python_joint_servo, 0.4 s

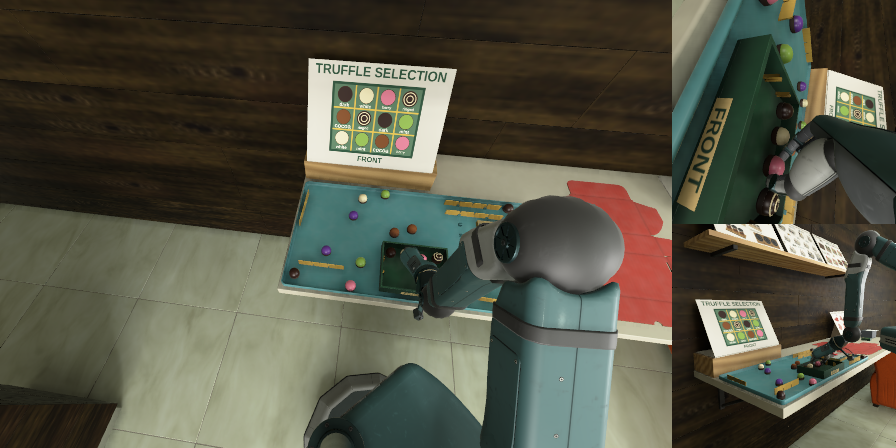R joints -51 47 131 -53 -58, 389 375 35, 69 5 -72, -7 100 0, 13, tips 15 27 124, 15 66 125, 6 44 64. Torso joints 710. Base. Head 55 58. Camera -20 230 797, 30 43 -85, 82 -57 0
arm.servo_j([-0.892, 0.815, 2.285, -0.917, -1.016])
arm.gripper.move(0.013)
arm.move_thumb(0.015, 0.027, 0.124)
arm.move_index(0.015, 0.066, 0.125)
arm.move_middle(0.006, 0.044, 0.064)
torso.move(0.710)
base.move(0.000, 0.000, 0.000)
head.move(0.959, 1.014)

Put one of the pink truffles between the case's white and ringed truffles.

arm.servo_j([-0.892, 0.832, 2.279, -0.927, -1.015])
arm.gripper.move(0.017)
arm.move_thumb(0.015, 0.024, 0.124)
arm.move_index(0.015, 0.069, 0.125)
arm.move_middle(0.006, 0.045, 0.064)
head.move(0.957, 1.014)
